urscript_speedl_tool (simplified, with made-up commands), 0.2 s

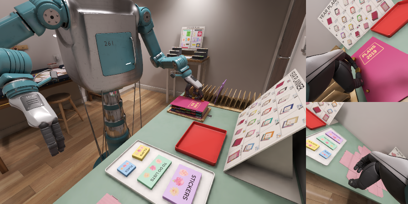R -259 263 306, 0 100 0, 73 0 -69, 33, tips 15 23 124, 21 71 125, 4 71 125. L 225 376 798, 0 100 0, -85 0 53, 4, tips 17 -32 106, 18 -59 108, 6 -45 63. Base. Camera 427, -1 44 90, 100 2 0

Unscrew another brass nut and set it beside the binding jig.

right: speedl(in_tool([0.000, 0.000, 0.000, 0.00, 0.00, 0.00]), a=5)
right: rq_move(166)
right: set_thumb([0.000, 0.000, 0.000])
right: set_index([0.000, 0.000, 0.000])
right: set_middle([0.000, 0.000, 0.000])
left: speedl(in_tool([0.000, 0.008, 0.000, -0.02, 0.00, -2.08]), a=5)
left: rq_move(255)
left: set_thumb([0.000, 0.000, 0.000])
left: set_index([0.000, 0.000, 0.000])
left: set_middle([0.000, 0.000, 0.000])
set_base([0.000, 0.000, 0.00])
